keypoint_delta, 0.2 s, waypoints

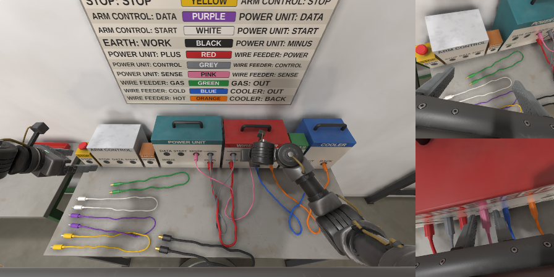R 186 685 440, 1 87 49, 100 0 -1, 31. L -416 505 313, 28 82 50, 88 0 -48, 110. Base. Head 0 51. Camera 820, 0 78 62, 100 0 0

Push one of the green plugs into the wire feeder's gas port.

R500497498500500500500500500 L500499499500501500500501500 B500500500
